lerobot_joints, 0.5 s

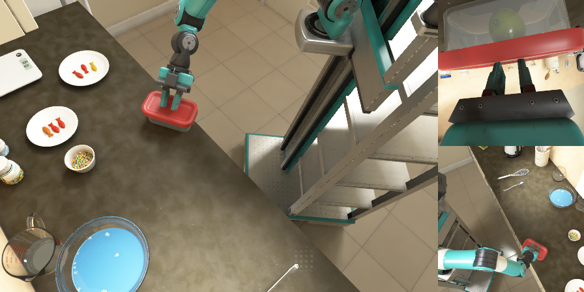R joints -13 59 97 -43 -3 -55, 709 194 997, 18 74 -64, -97 24 0, 26. Torso joints 818. Camera 582 713 1696, -4 -49 -87, -99 -6 8
{"j1.pos": -12.8, "j2.pos": 58.9, "j3.pos": 97.3, "j4.pos": -43.2, "j5.pos": -2.9, "j6.pos": -55.2, "grip.pos": 27, "t1.pos": 818.3}

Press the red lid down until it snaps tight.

{"j1.pos": -11.1, "j2.pos": 59.3, "j3.pos": 91.1, "j4.pos": -43.7, "j5.pos": 2.6, "j6.pos": -52.1, "grip.pos": 27, "t1.pos": 817.8}
